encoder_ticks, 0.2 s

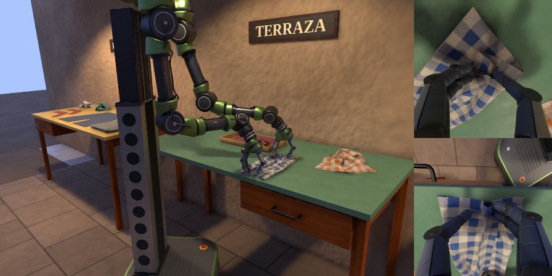R joints -34 -4 92 -38 -73 -109, 438 -60 824, 1 0 -100, -86 51 -1, 38, tips 0 -28 145, 12 27 147, -12 27 147. L joints -10 12 73 -14 -47 -157, 601 150 823, 0 0 -100, 99 11 0, 37, tips 0 28 145, 12 -26 147, -12 -26 147. Torso joints 730. Base. Camera 410 -1423 1355, -13 96 -26, 99 12 -4
1662,2006,3095,1616,1222,811,38,0,-28,145,12,27,147,-12,27,147,1934,2188,2877,1883,1514,257,37,0,28,145,12,-26,147,-12,-26,147,730,0,0,2048

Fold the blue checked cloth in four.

1658,2004,3096,1615,1221,815,29,0,-24,145,12,22,147,-12,22,147,1934,2188,2877,1883,1514,257,28,0,24,145,12,-21,147,-12,-21,147,730,0,0,2048
